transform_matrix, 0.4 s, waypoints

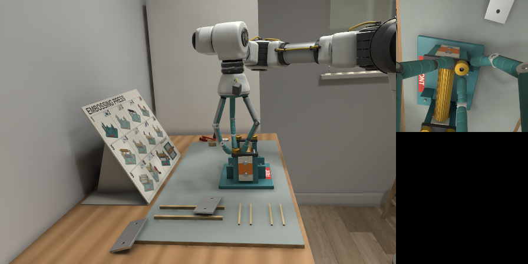R 452 -162 120, 0 0 -100, 86 -51 0, 30, tips 0 -21 199, 18 10 199, -18 10 200. Base. Camera 556 721 379, -1 -97 -23, -100 2 -6
matrix: 0.515 0.857 0.004 0.452 0.857 -0.515 0.003 -0.162 0.005 0.002 -1.000 0.120; gripper: 0.030; thumb: 0.000 -0.021 0.199; index: 0.018 0.010 0.199; middle: -0.018 0.010 0.200
base: 0.000 0.000 0.000

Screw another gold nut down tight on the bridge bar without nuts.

matrix: -0.573 0.819 0.004 0.451 0.819 0.573 -0.001 -0.163 -0.003 0.003 -1.000 0.121; gripper: 0.022; thumb: 0.000 -0.017 0.199; index: 0.014 0.008 0.199; middle: -0.013 0.008 0.200
